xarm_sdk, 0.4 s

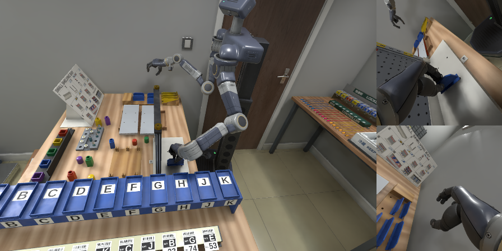R 561 -165 1047, 44 -24 -86, 90 13 42, 53, tips 15 13 124, 24 81 125, 6 81 125, -10 40 66, -22 39 59. L 271 532 873, 31 2 -95, -22 98 -5, 0, tips 15 -42 124, 24 -55 125, 8 -55 125, -9 -40 60, -19 -36 59. Base. Camera 221 1180 1610, 1 -79 -61, -99 -9 10
right.set_servo_cartesian([560.5, -164.8, 1047.1, 153.9, 15.7, 90.7])
right.set_gripper_position(466)
right.move_thumb(14.8, 13.0, 124.3)
right.move_index(23.6, 80.6, 125.0)
right.move_middle(5.9, 80.6, 125.3)
right.move_ring(-9.7, 40.0, 66.1)
right.move_little(-21.6, 39.2, 59.1)
left.set_servo_cartesian([271.3, 531.7, 872.8, -177.2, 17.7, -166.7])
left.set_gripper_position(0)
left.move_thumb(15.1, -41.5, 124.2)
left.move_index(24.1, -54.6, 125.1)
left.move_middle(7.6, -54.7, 125.3)
left.move_ring(-9.5, -40.0, 60.3)
left.move_little(-19.4, -36.4, 58.6)
base.move(0.0, 0.0, 0.0)

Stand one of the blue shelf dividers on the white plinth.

right.set_servo_cartesian([560.3, -164.8, 1047.2, 153.9, 15.6, 90.7])
right.set_gripper_position(465)
right.move_thumb(15.2, 13.7, 124.2)
right.move_middle(5.7, 81.2, 125.0)
right.move_ring(-9.8, 40.7, 65.9)
right.move_little(-21.2, 39.5, 58.3)
left.set_servo_cartesian([272.0, 531.1, 870.2, -177.0, 17.2, -166.6])
left.move_thumb(18.8, -68.9, 110.9)
left.move_index(20.7, -41.1, 119.3)
left.move_middle(5.5, -42.2, 119.0)
left.move_ring(-9.7, -40.0, 59.7)
left.move_little(-18.7, -36.6, 59.1)
base.move(0.0, -0.1, 0.0)
